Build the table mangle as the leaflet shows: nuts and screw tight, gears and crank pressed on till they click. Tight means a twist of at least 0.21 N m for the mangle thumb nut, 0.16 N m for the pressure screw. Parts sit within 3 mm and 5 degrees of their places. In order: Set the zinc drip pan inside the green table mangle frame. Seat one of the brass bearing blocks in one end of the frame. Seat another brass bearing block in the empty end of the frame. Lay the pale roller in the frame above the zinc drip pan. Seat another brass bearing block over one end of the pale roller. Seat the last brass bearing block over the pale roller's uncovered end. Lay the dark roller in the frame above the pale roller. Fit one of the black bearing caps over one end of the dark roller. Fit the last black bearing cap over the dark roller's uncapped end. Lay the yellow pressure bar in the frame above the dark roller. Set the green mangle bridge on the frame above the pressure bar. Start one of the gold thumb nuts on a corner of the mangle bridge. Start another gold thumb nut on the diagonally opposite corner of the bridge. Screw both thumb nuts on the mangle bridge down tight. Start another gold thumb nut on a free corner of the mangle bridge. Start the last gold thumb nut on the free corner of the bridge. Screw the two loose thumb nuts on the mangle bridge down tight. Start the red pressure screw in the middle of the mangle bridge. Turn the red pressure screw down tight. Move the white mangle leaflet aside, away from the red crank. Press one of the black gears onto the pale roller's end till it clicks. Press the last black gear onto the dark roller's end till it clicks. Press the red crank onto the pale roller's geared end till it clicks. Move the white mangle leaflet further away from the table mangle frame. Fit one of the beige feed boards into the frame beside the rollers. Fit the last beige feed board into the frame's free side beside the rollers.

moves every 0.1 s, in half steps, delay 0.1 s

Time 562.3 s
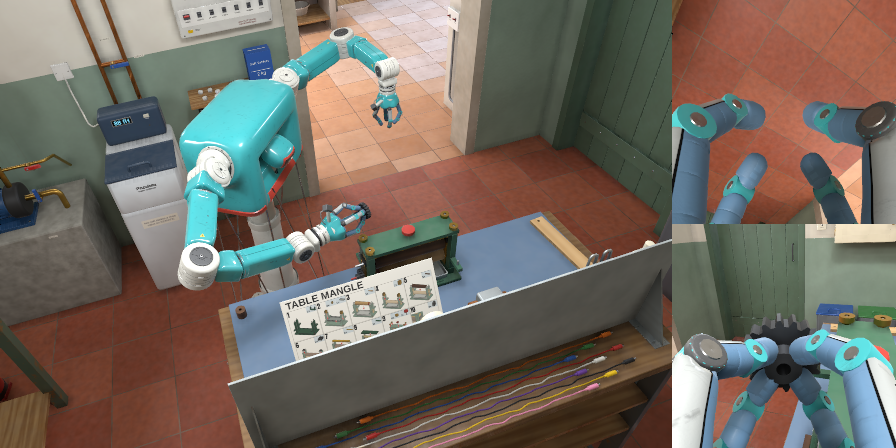C542 R496746533585500553536573442014t500486622i514500622m500514622r486500621e392722473 L532752671499600500400499491036t500524623i524500623m500475623r476500623e496698734

Ri479497487m501480488r519497489 B502471443
Ri479497487m501480488r519497489 L500498500 B502469450
Ri479497487m501480488r519497490 B502468458
Ri479497487m501480488r519497490 B501466465
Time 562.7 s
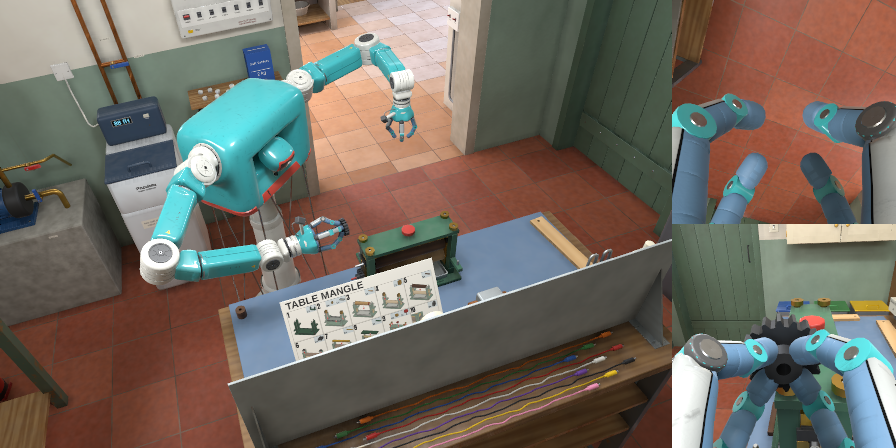C542 R481746519593500536525573436014t500486622i514500622m500514622r486500621e367722479 L541752647500600501400499509036t500524623i524500623m500475623r476500623e518698716

Ri479497487m501480488r519497489 B500465476
R501496502i479497487m501480488r519497489 L499498503 B500464480
Ri479497487m501480488r519497489 B500463485
Ri479497487m501480488r519497489
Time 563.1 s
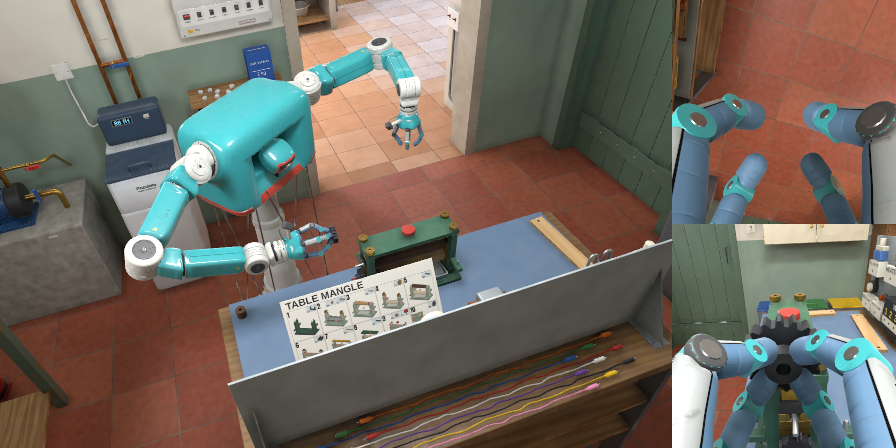C542 R473746513596500528519573434014t500486622i514500622m500514622r486500622e356722484 L545753636499600501402499518036t500524623i524500623m500475623r476500623e528698706

R501496502i479497487m501480488r519497489 L499498503
Ri479497487m501480488r519497489
Ri479497487m501480488r519497489
Ri479497487m501480488r519497489
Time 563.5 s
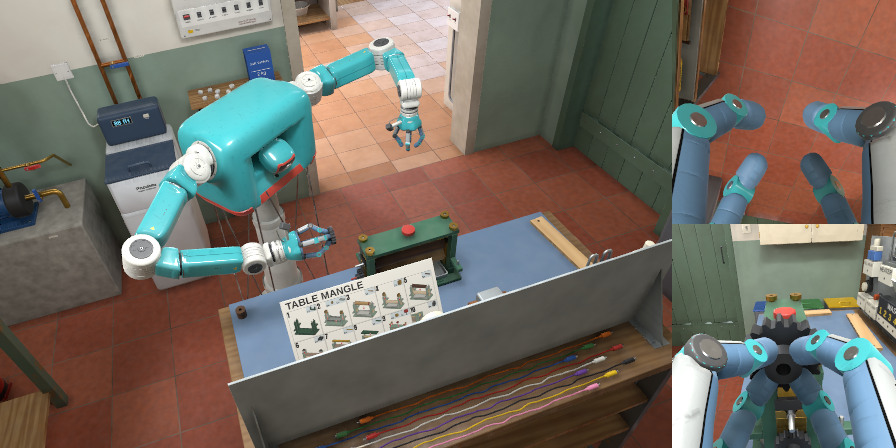C542 R473746512596500527519573434014t500486622i514500622m500514622r486500622e356722484 L545753635500600501402499519036t500524623i524500623m500475623r476500623e529698706

Rt500515492i479497487m501480488r519496489
Ri479497487m501480488r519496489
Ri479496487m501480488r519496489
Ri479496487r519496488
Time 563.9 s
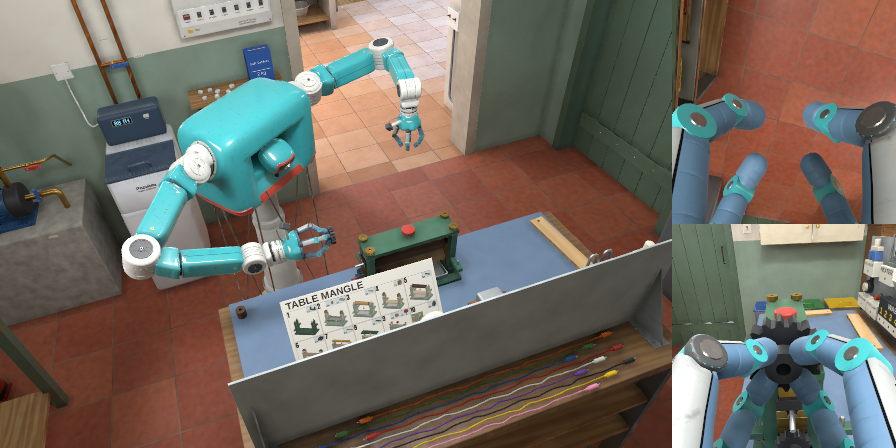C542 R473746513596500527519573434014t500486622i514500622m500514622r486500622e356722484 L545753635500600501402499519036t500524623i524500623m500475623r476500623e528698706

Rt500515491i479496487r519496489
R498510501i479496487r519496489 B500500500
R498536501i479496487r519496489
R499566498i479496487r519496489
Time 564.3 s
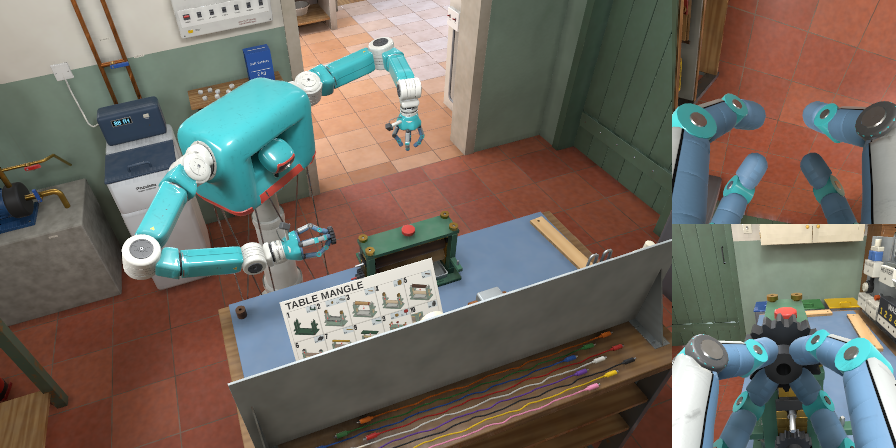C542 R473747513596500528519573434014t500486622i514500622m500514622r486500622e356723483 L545753636500600500402500518036t500524623i524500623m500475623r476500623e528698706

R494590500i479496487r519496489 L497496499
R491604499500498500500i479496487r519496489 L497496499
R493608498i479496487r519496489
R497594499i479496487r519496489
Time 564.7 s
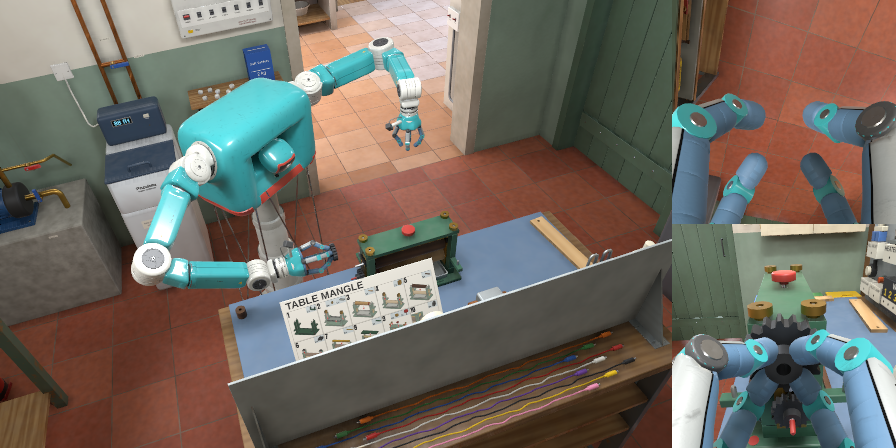C542 R473763512596500528519573434014t500486622i514500622m500514622r486500622e360732485 L545753635500600501402499518036t500524623i524500623m500475623r476500623e529698706

R498572501i479496487r519496489
R498542501500498500500i479496487r519496489 L497496503
R499516503i479496487r519496489
R503500501i479496487r519496489 L498498505
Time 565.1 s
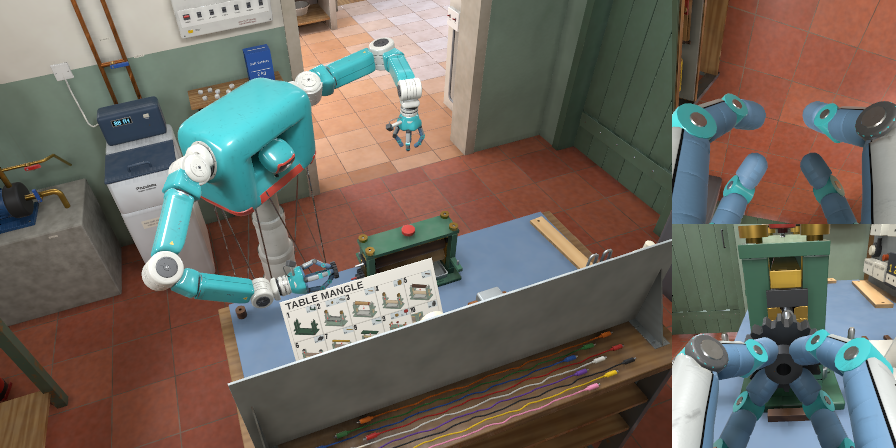C542 R471782511596500529520573435014t500486622i514500622m500514622r486500622e363740487 L545753635500600501402500519036t500524623i524500623m500475623r476500623e529698706

Ri479496487r519496489
Ri479496487r519496489
R510498505497500499500i479496487r519496489
R532500508494502496500i479496487r519496489
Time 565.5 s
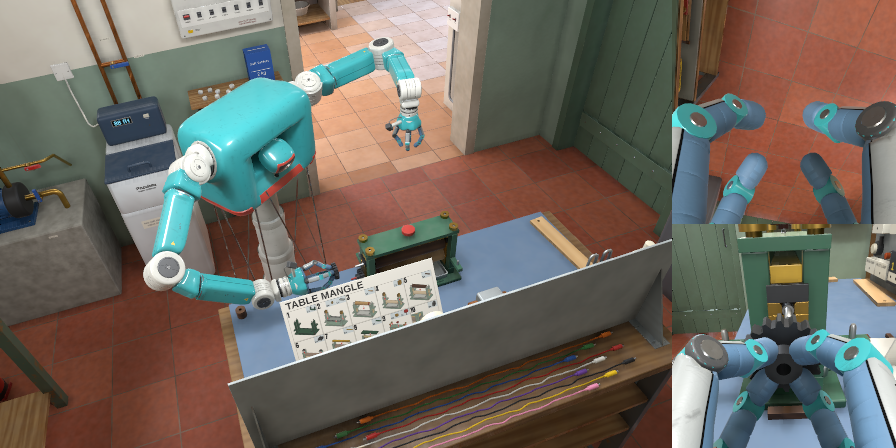C542 R472783511596500529520573435014t500486622i514500622m500514622r486500622e364740487 L545753635500600501402499519036t500524623i524500623m500475623r476500623e529698706

R548504511494502494500i479496487r519496489
R553506513492502494500i479496487r519496489
R546504511492502496500i479496487r519496489
R535500509497502497500i479496487r519496489
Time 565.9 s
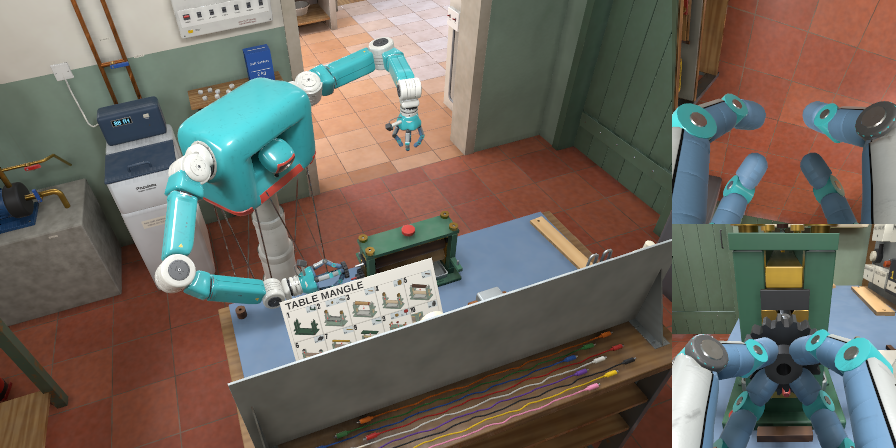C542 R481784513596498528522569431014t500486622i514500622m500514622r486500622e371746489 L545753635500600501402499519036t500524623i524500623m500475623r476500623e529698706

R522498507i479496487r519496489
Ri479496487r519496489
Ri479496487r519496489
Ri479496487m501481489r519496489
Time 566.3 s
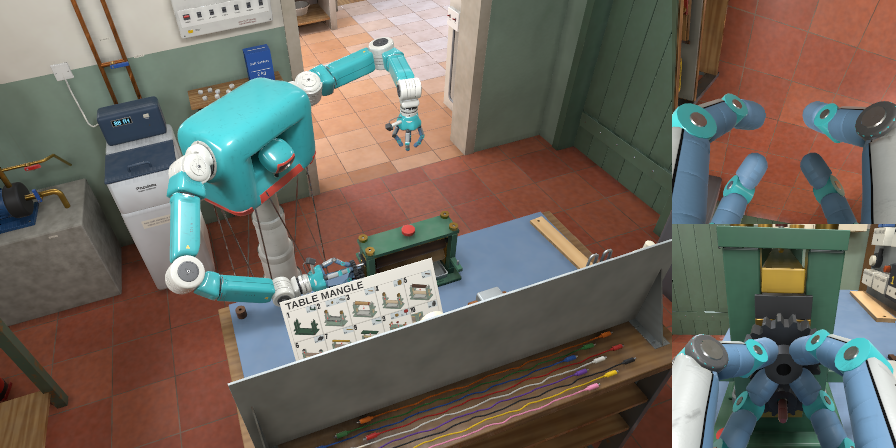C542 R486785515596497527522568430014t500486622i514500622m500514622r486500622e375749490 L545753635500600501402500519036t500524623i524500623m500475623r476500623e529698706

Ri479496487r519496489
R503496501i479496487r519496489
R505496502i479496487r519496489
R508496504i479496487r519496489
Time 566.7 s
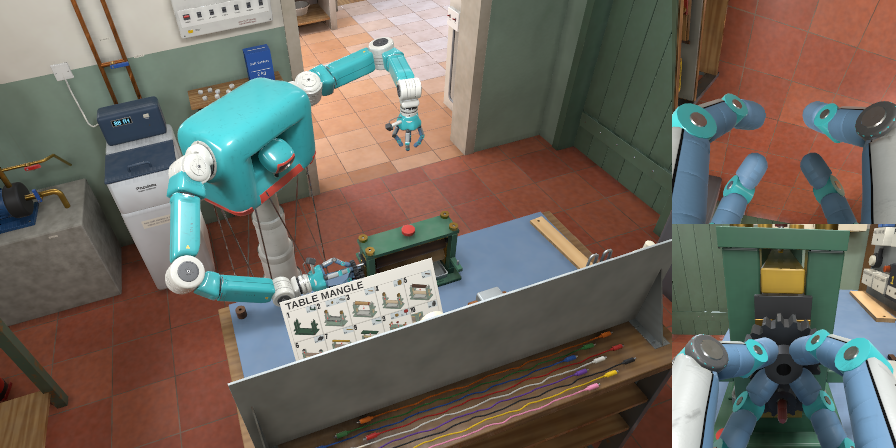C542 R487785515596497527522568430014t500486622i514500622m500514622r486500622e375749490 L545753635500600501402500519036t500524623i524500623m500475623r476500623e529698706

R512496504t500515491i479496487r519496489
R515496507i479496487r519496489
R501496502i479496488r519496489
Ri480496488r519496489
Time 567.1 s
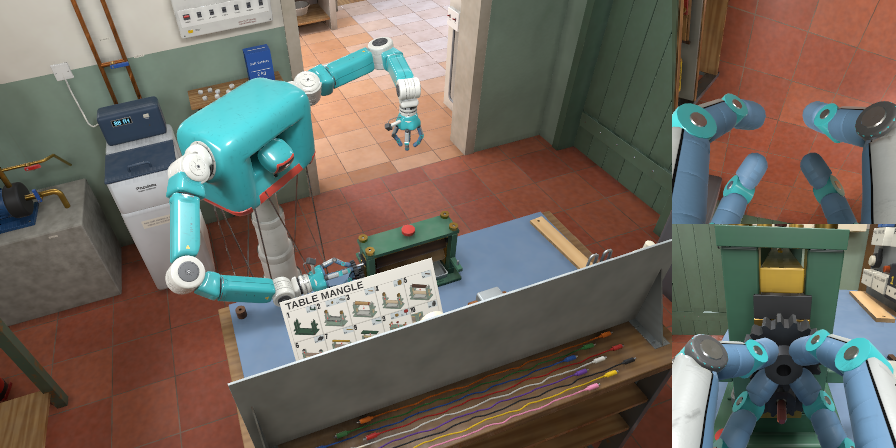C542 R487785515596497527522568430014t500486621i514500622m500514622r486500622e376749490 L545752635500600501402500519036t500524623i524500623m500475623r476500623e529698706

Ri479496487r519496489
Ri479496487r519496489
Ri479496487r519496489
Ri479496487r519496489
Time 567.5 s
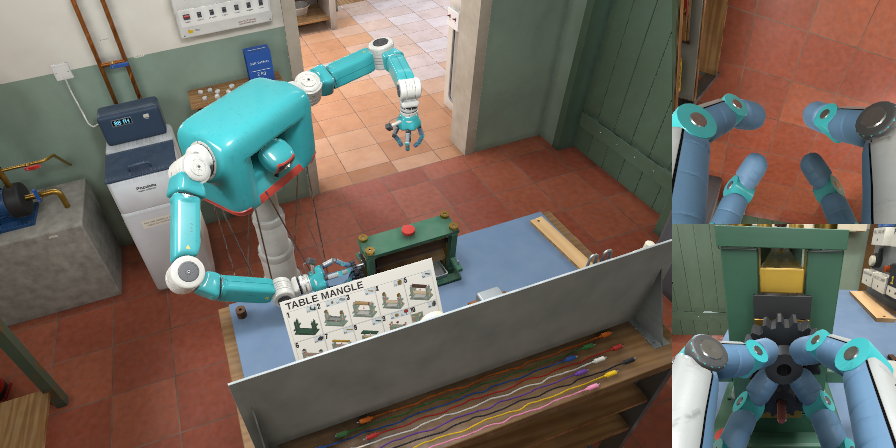C542 R487785515596497527522568430014t500486621i514500622m500514622r486500622e375749490 L545753635500600501402500519036t500524623i524500623m500475623r476500623e529698706

R503496503i479496487r519496489
R506496504i479496487r519496489
R508496504i479496487r519496489
Ri479496487r519496488
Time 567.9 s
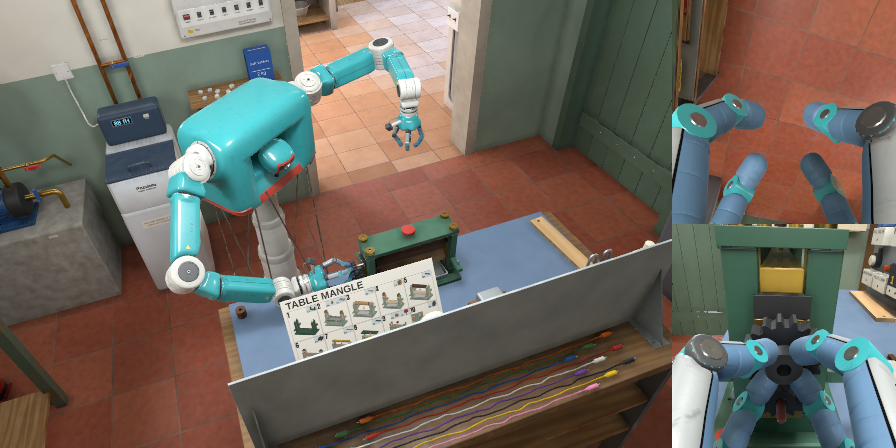C542 R487785515596497527522568430014t500486621i514500622m500514622r486500622e376749490 L545753635500600501402500519036t500524623i524500623m500475623r476500623e529698706

Ri480496488r519496489
Ri480496488r519496489
Ri480496487r519496489
Ri480496487r519496489
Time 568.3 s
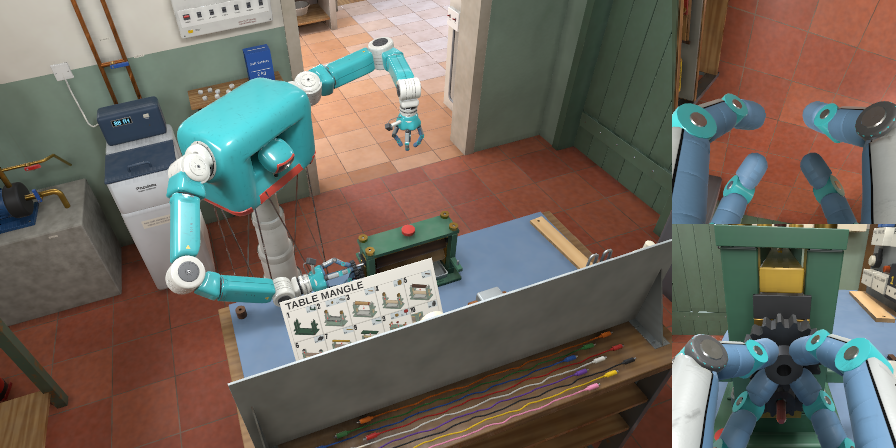C542 R487785514596497527522568430014t500486621i514500622m500514622r486500622e376749490 L545753635500600501402500519036t500524623i524500623m500475623r476500623e529698706

R507498502i480496487r519496489
Ri480496488r519496489
R507500502i480496488r519496489
R506500504i480496488r519496489
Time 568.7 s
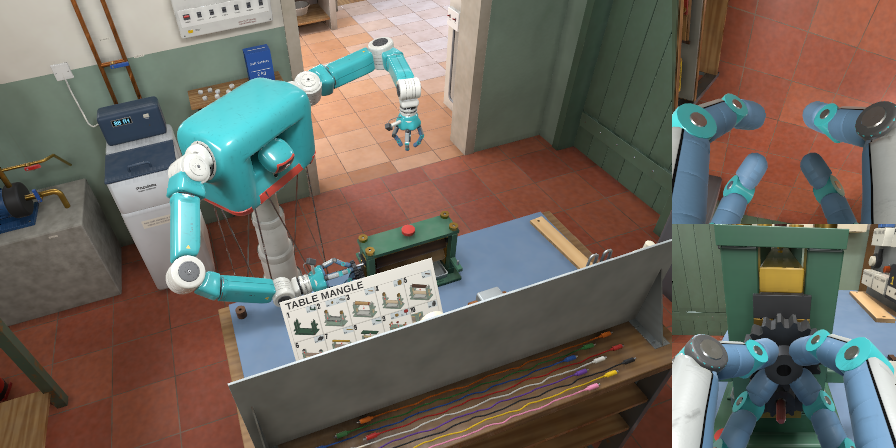C542 R487785514596497527522568430014t500486621i514500622m500514622r486500622e376749490 L545753635500600501402500519036t500524623i524500623m500475623r476500623e529698706

R505500507i480496488r519496489
R505498509i480496488m501480488r519496489
R505496509i480496488r519496489
R505492507i480496488r519496489
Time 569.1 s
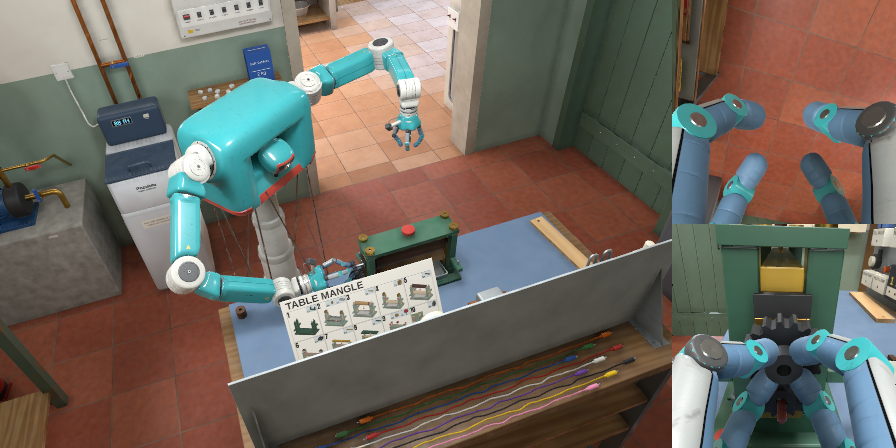C542 R487785515596497527522568430014t500486621i514500622m500514622r486500622e376750491 L545753635500600501402500519036t500524623i524500623m500475623r476500623e529698706

R506490506i480496488r519496489
R506490504i480496488r519496489
R507490502i480496488r519496489
R508492499i480496488r519496489
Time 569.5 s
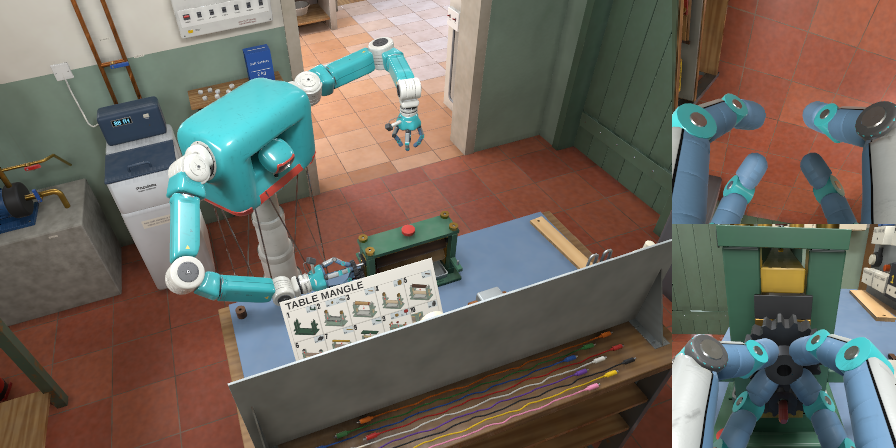C542 R487785515596498527522568430014t500486621i514500622m500514622r486500622e375749490 L545753635500600501402500519036t500524623i524500623m500475623r476500623e529698706

R508494499499500498500i480496488r519496489
R508496499i480496488r519496489
R507498502i480496488r519496489
R507498502i480496488r519496489
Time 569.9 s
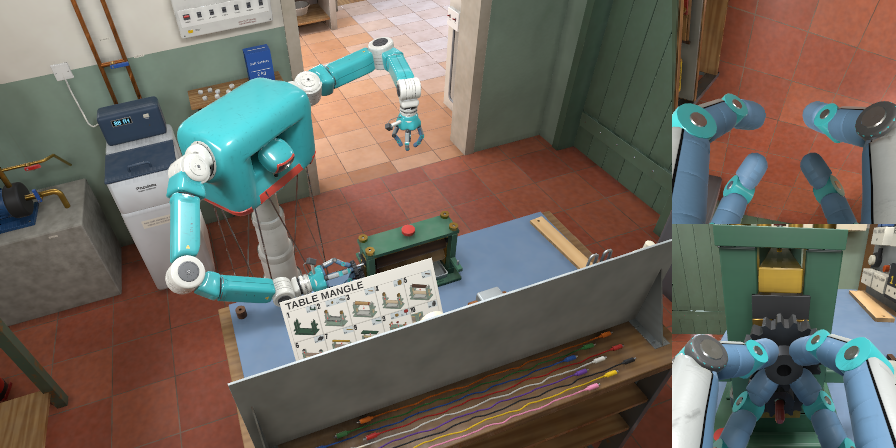C542 R487785514596497527522568430014t500486621i514500622m500514622r486500622e376749490 L545753635500600501402500519036t500524623i524500623m500475623r476500623e529698706

Ri480496488r519496489
Ri480496489r519496489
Ri480496489r519496489
Ri480496489r519496489
R507498502i480496488r519496489
R508498499i480496488r519496489
R506500500i480496488r519496489
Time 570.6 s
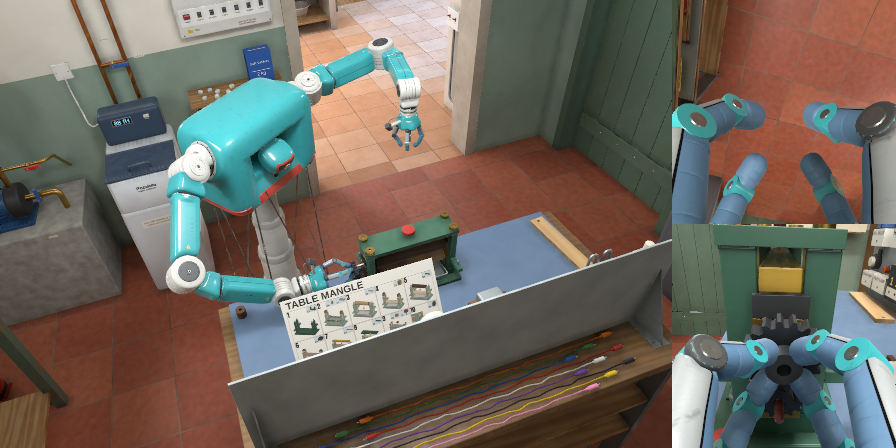C542 R487785514596497527522568430014t500486621i514500622m500514622r486500622e376749490 L545753635500600501402500519036t500524623i524500623m500475623r476500623e529698706

R506502504i480496488r519496489
R505504507i480496488r519496489
R504502511i480496489r519496489
R504496511i480496489r519496489
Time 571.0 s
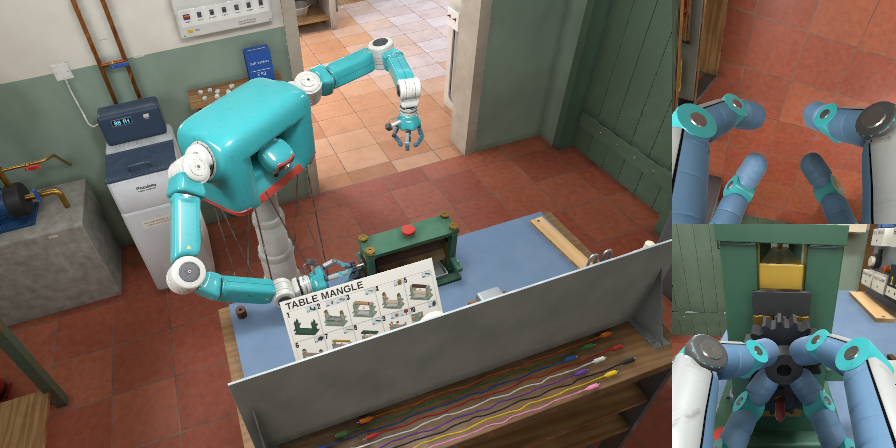C542 R487786514596497527522568430014t500486621i514500622m500514622r486500622e376750491 L545753635500600501402500519036t500524623i524500623m500475623r476500623e529698706

R504492511i480496489r519496489
R503488509i480496489r519496489
R505484507i480496489r519496489
R507484502i480496488r519496489
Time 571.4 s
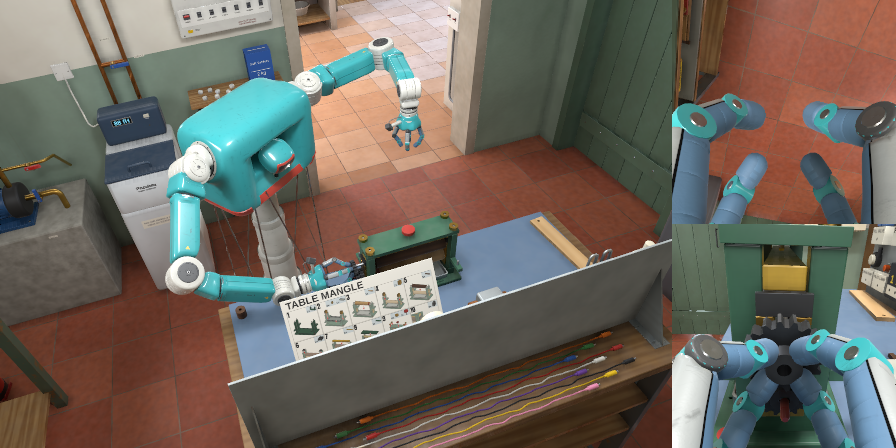C542 R486785515596498527521568430014t500486621i514500622m500514622r486500622e375750491 L545753635500600501402500519036t500524623i524500623m500475623r476500623e529698706

R508486499i480496488r519496489
R508490497i480496488r519496489
R509494495i480496488r519496489
R509498497i480496489r519496489
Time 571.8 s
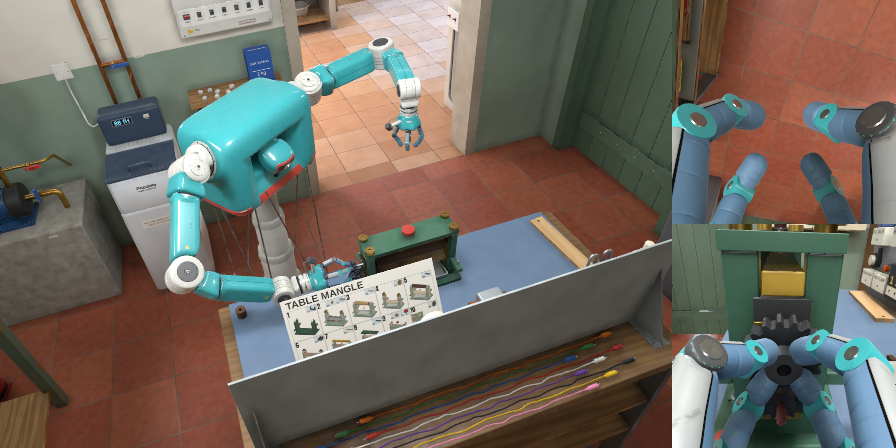C542 R487784514596498527522568430014t500486621i514500622m500514622r486500622e375749490 L545753635500600501402500519036t500524623i524500623m500475623r476500623e529698706

R508502499i480496489r519496489
R508504499i480496489r519496489
Ri480496488r519496489
Ri480496488r519496489
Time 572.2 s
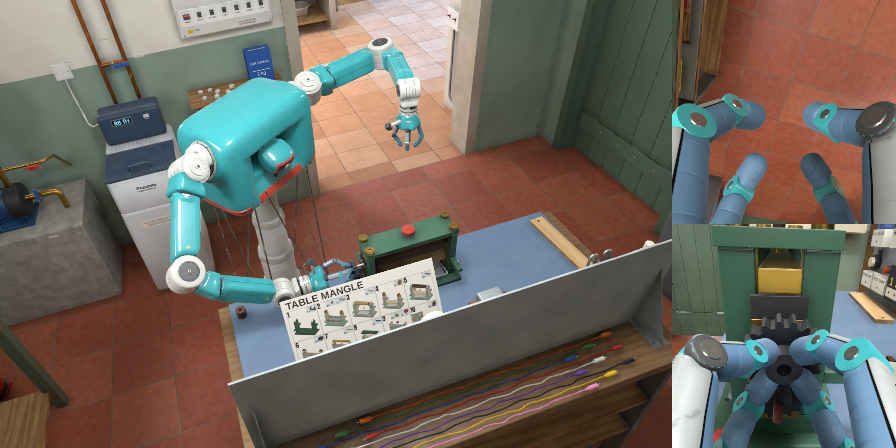C542 R487785514596497528523568430014t500486621i514500622m500514622r486500622e376749490 L545753635500600500402500519036t500524623i524500623m500475623r476500623e529698706

Ri480496488r519496489
Ri480496489r519496489
R501496502499502503500i480496489r519496489
R491492503496504508500i480496489r519496489
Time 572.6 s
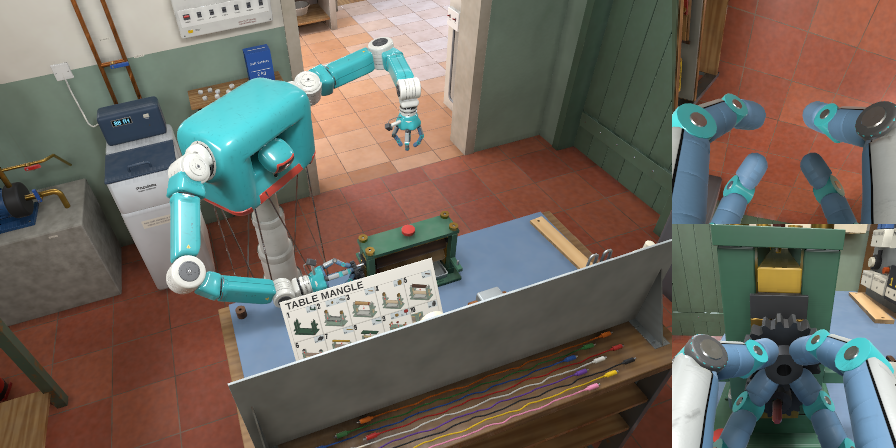C542 R487785514596497527522568430014t500486621i514500622m500514622r486500622e376749490 L545753635500600501402500519036t500524623i524500623m500475623r476500623e529698706

R489488504497504510500i480496488r519496489
R493488505498502507500i480496488r519496489
R499492504499502503500i480496488r519496489
R501496504i480496488r519496489
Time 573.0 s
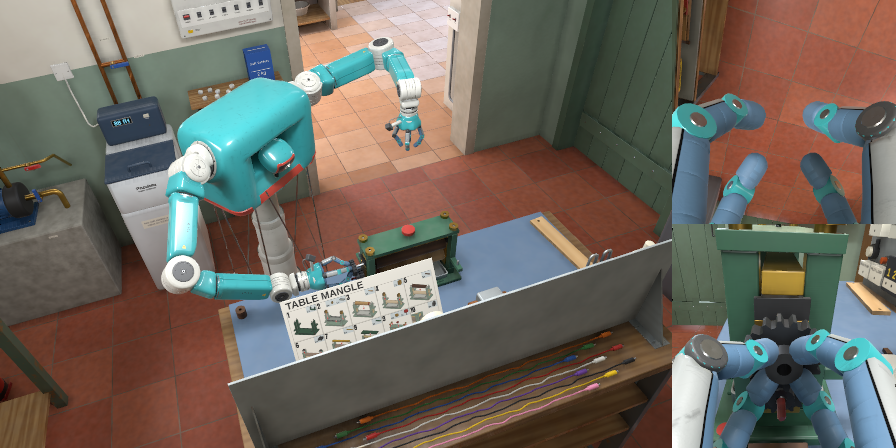C542 R486784515597502525517567428014t500486621i514500622m500514622r486500622e373748490 L545753635500600501402500519036t500524623i524500623m500475623r476500623e529698706

Ri480496488r519496489
Ri480496488r519496489
Ri480496488r519496489
Ri480496488r519496489
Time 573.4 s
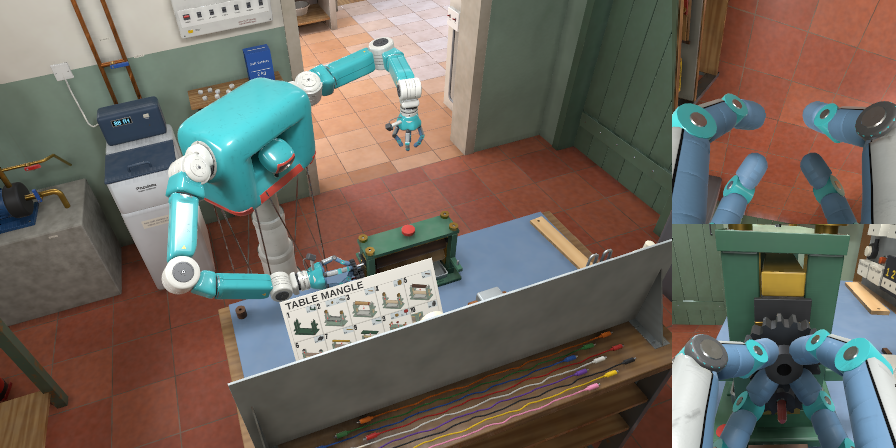C542 R486784515597503525517567428014t500486621i514500622m500514622r486500622e372749490 L545753635500600501402500519036t500524623i524500623m500475623r476500623e529698706

Ri480496488r519496489
R498498501i480496488r519496489
R498498501i480496488r519496489
Ri480496488r519496489
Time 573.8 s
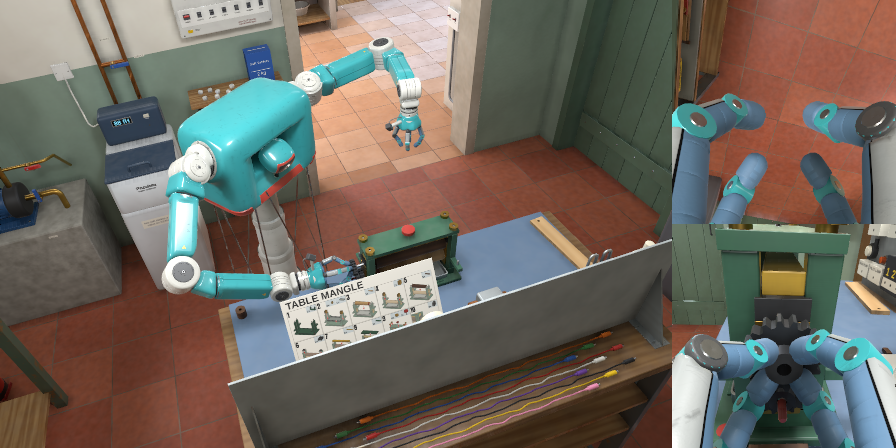C542 R486784515597503525517567428014t500486621i514500622m500514622r486500622e372749490 L545753635500600501402499519036t500524623i524500623m500475623r476500623e529698706

Ri480496488r519496489
Ri480496488r519496489
Ri480496487r519496489
R503496503i480496487r519496489
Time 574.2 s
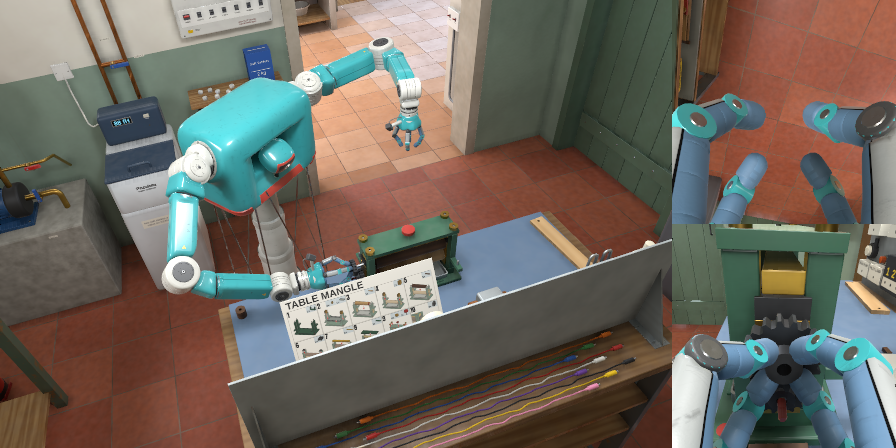C542 R486784515597503525517567428014t500486621i514500622m500514622r486500622e372749490 L545753635500600501402499519036t500524623i524500623m500475623r476500623e529698706

R508496504i480496488r519496489
R510496503i480496488r519496489
R512496504t500514492i480496488r519496489
R501498502i480496488r519496489
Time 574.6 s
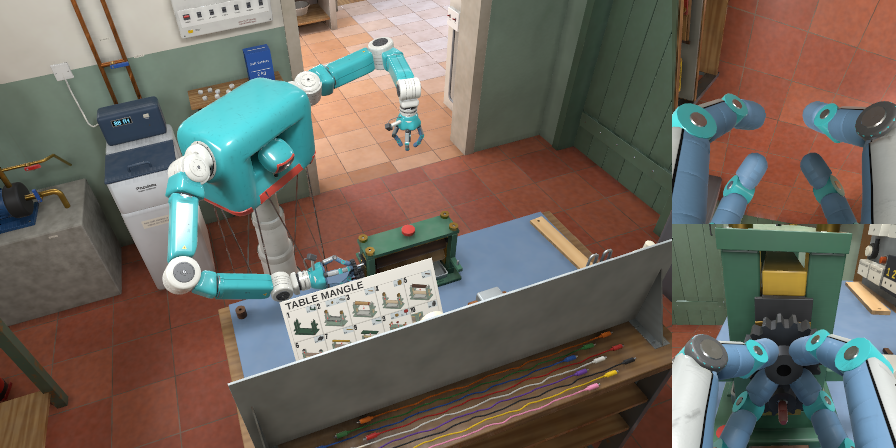C542 R486784515597502525517567428014t500486621i514500622m500514622r486500622e373749490 L545753635500600501402500519036t500524623i524500623m500475623r476500623e529698706

R500496500i480496489r519496489
Rt500515491i480496488r519496489
Rt500514492i480496488r519496489
Rt500515491i480496488r519496489
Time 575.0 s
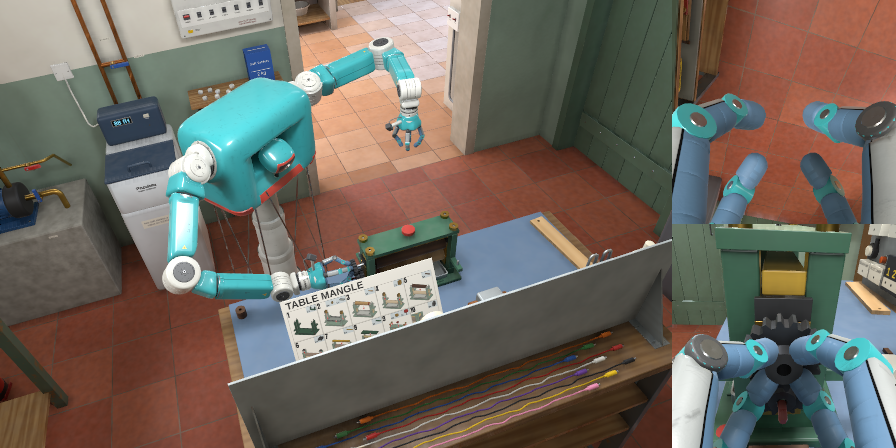C542 R486784515597502525517567428014t500486621i514500622m500514622r486500622e373749490 L545753635500600501402500519036t500524623i524500623m500475623r476500623e529698706

Ri480496488r519496489
Ri480496488r519496489
R503496503i480496488r519496489
R508496504i480496488r519496489
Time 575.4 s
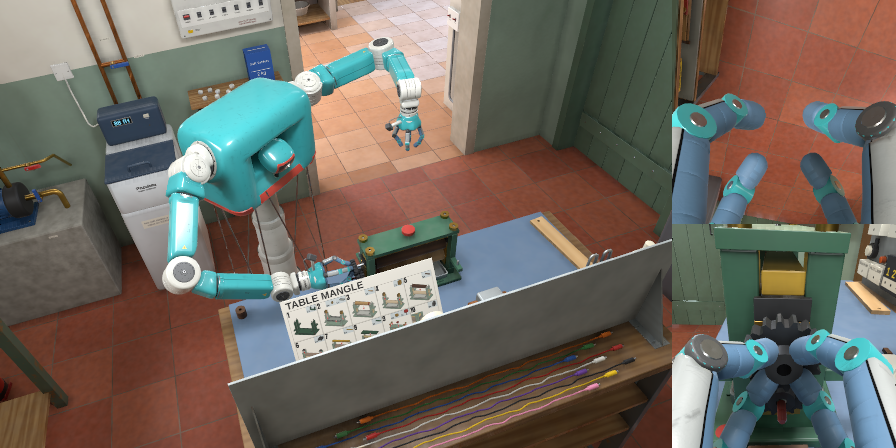C542 R486784515597503525517567428014t500486621i514500622m500514622r486500622e373749490 L545753635500600501402500519036t500524623i524500623m500475623r476500623e529698706

R508496504i480496488r519496489
Rt500514492i480496488r519496489
Ri480496488m501479488r519496489
Ri480496488m501479488r519496489
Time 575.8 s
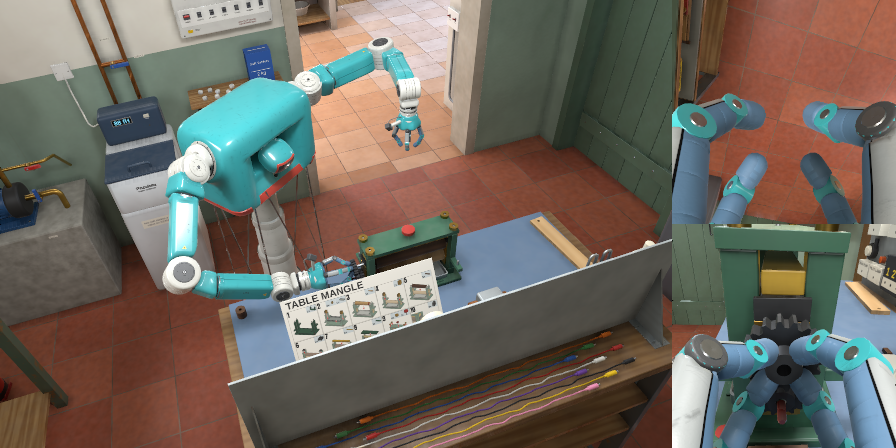C542 R486784515597502525517567428014t500486621i514500622m500514622r486500622e373749490 L545753635500600501402500519036t500524623i524500623m500475623r476500623e529698706

Ri480496488r519496489
R510496505i480496488r519496489
R513496506i480496488r519496489
R515496507i480496488r519496489
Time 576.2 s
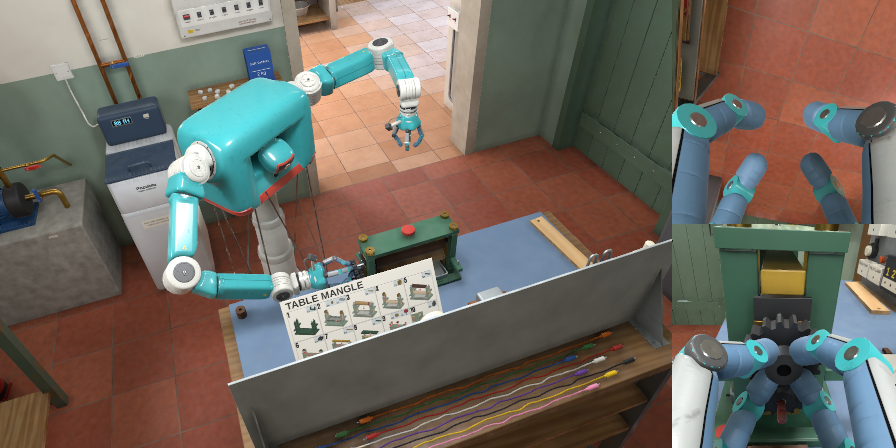C542 R487784515597502525517567428014t500486621i514500622m500514622r486500622e373749491 L545753635500600501402500519036t500524623i524500623m500475623r476500623e529698706

Ri480496488r519496489
Rt500513493i479500487m500479487r520500488
hold
hold
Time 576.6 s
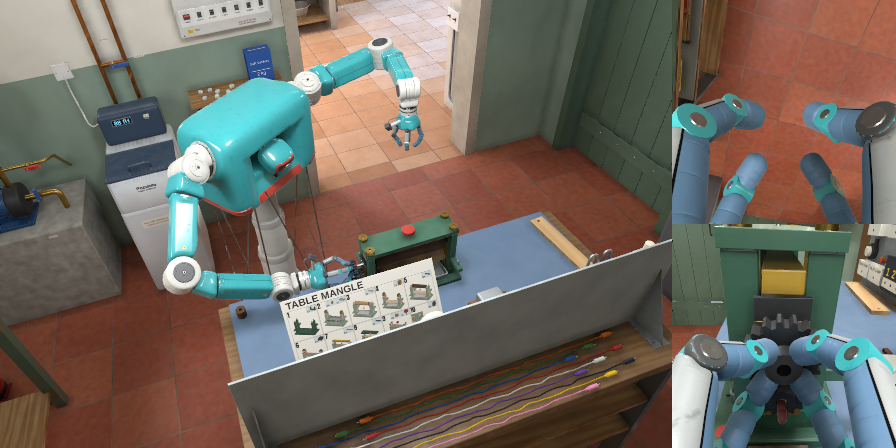C542 R487784515597502525517567428014t500486621i514500622m500514622r486500621e373750491 L545752635500600501402500519036t500524623i524500623m500475623r476500623e529698706

R516496503
hold
R516498503
R515500505
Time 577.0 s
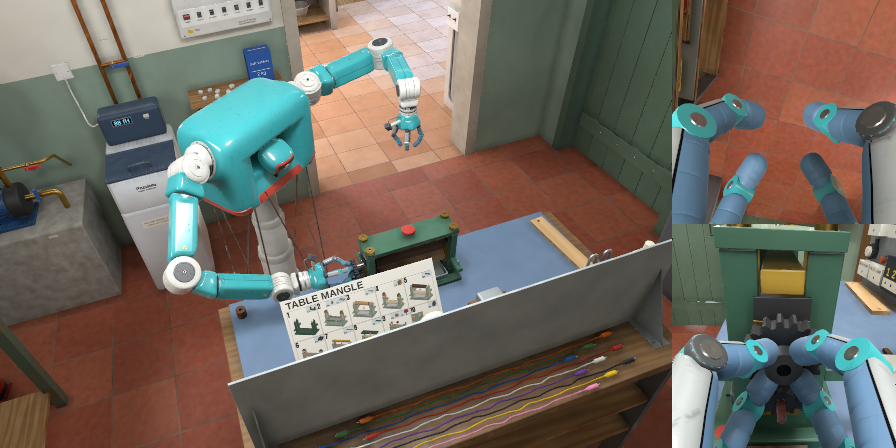C542 R487784515597502525517567428014t500486621i514500622m500514622r486500621e374749490 L545752635500600501402500519036t500524623i524500623m500475623r476500623e529698706

R515500507
R514498510
hold
R512494511
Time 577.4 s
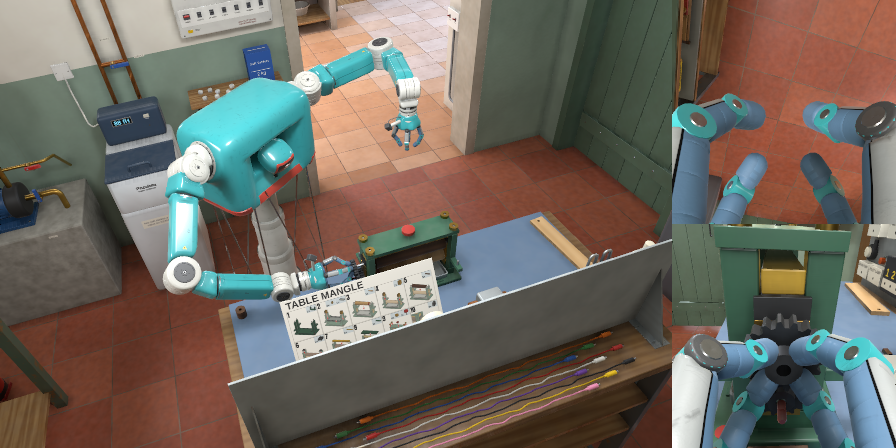C542 R487784515597502525517567428014t500486621i514500622m500514622r486500622e373750491 L545752635500600501402500519036t500524623i524500623m500475623r476500623e529698706

R514492510
R513490508
R515490505
R516490503
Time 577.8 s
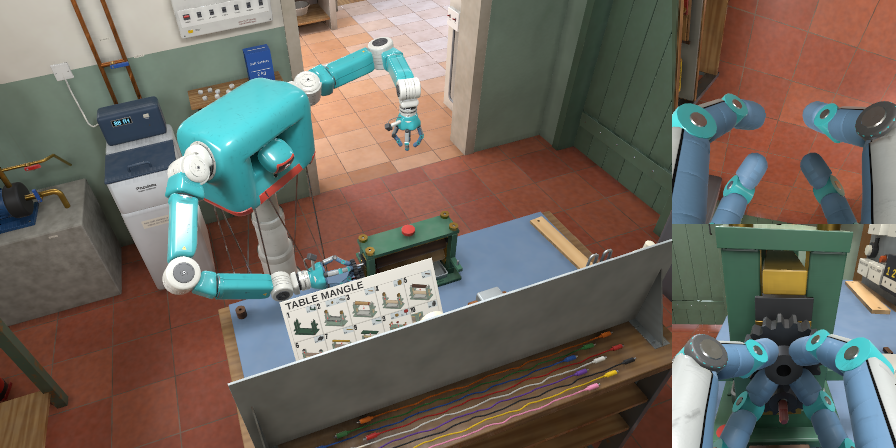C542 R486784515597503525517567428014t500486621i514500622m500514622r486500621e373750491 L545752635500600501402500519036t500524623i524500623m500475623r476500623e529698706

R516490503
R515492501
R516494503
R516498503
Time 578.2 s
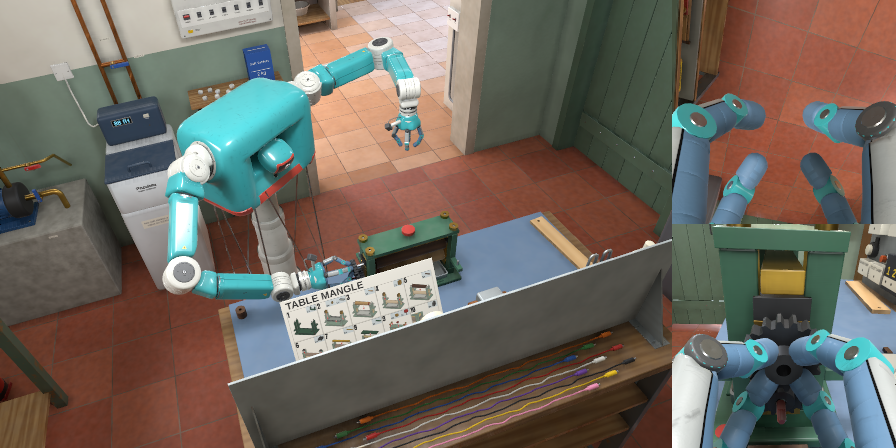C542 R487784515597503525517567428014t500486621i514500622m500514622r486500621e373749490 L545752635500600501402500519036t500524623i524500623m500475623r476500623e529698706

hold
hold
hold
R515498501
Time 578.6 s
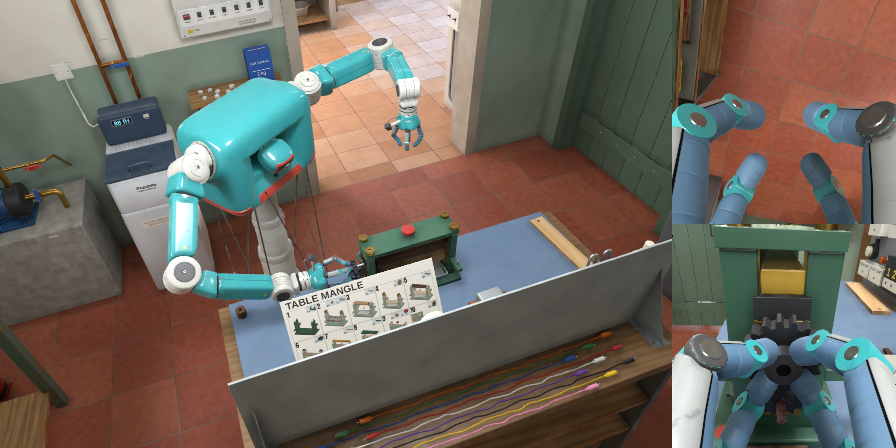C542 R487784515597502525517567428014t500486621i514500622m500514622r486500621e374749490 L545752635500600500402500519036t500524623i524500623m500475623r476500623e529698706

R517498500
R515500501
R515502505
R513502508
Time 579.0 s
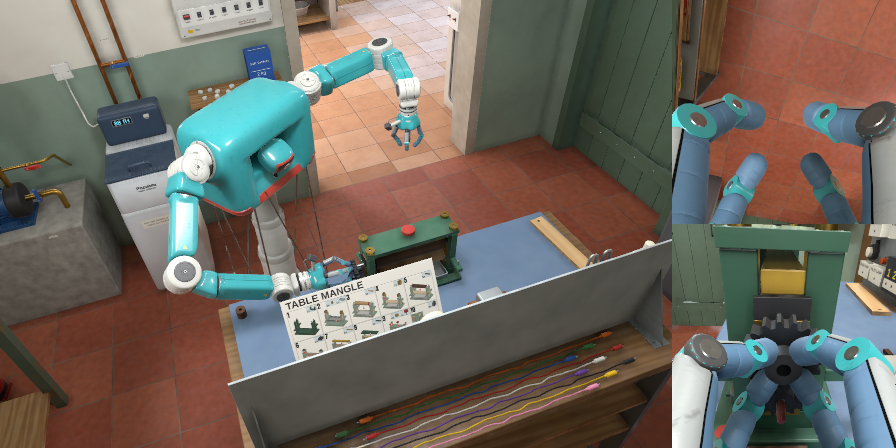C542 R487784515597502525518567428014t500486621i514500622m500514622r486500621e374749490 L545752635500600500402500519036t500524623i524500623m500475623r476500623e529698706

R513502512
R513498512
R512494515
R513490512
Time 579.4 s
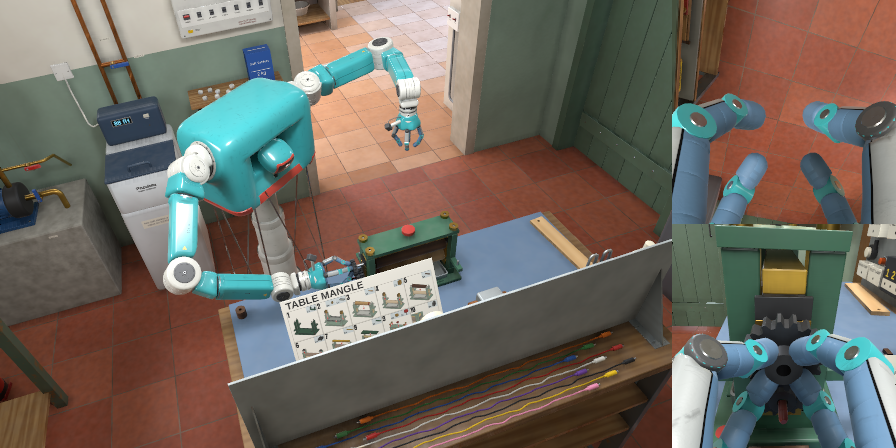C542 R486784515597502525517567428014t500486621i514500622m500514622r486500622e373750491 L545752635500600501402500519036t500524623i524500623m500475623r476500623e529698706

R513488508
R515486505
R517486500
R516488498
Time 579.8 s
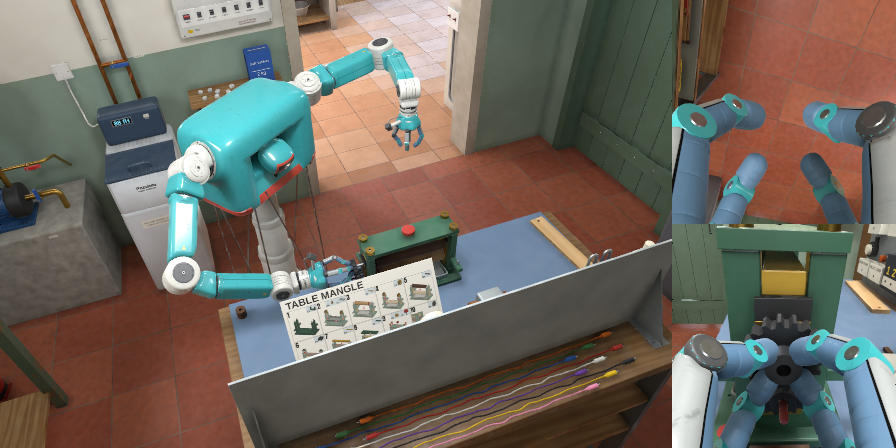C542 R486784515597503525516567428014t500486621i514500622m500514622r486500621e373750491 L545752635500600501402500519036t500524623i524500623m500475623r476500623e529698706

R516492498
R516496498
R516500498
R516500498
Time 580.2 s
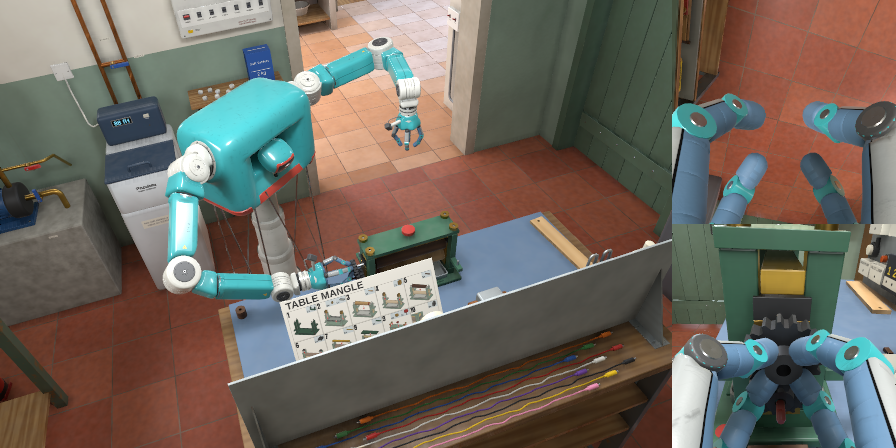C542 R487784515597503525517567428014t500486621i514500622m500514622r486500621e374749490 L545752635500600500402500519036t500524623i524500623m500475623r476500623e529698706

hold
hold
R506494500511500507500
R496490501521498512500
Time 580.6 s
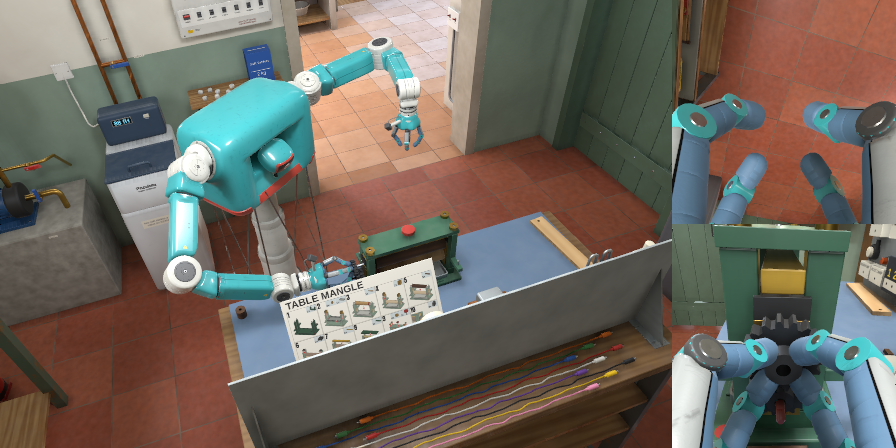C542 R487784515597502526517568429014t500486621i514500622m500514622r486500621e374749490 L545752635500600500402500519036t500524623i524500623m500475623r476500623e529698706

R494490502518498509500
hold
hold
hold
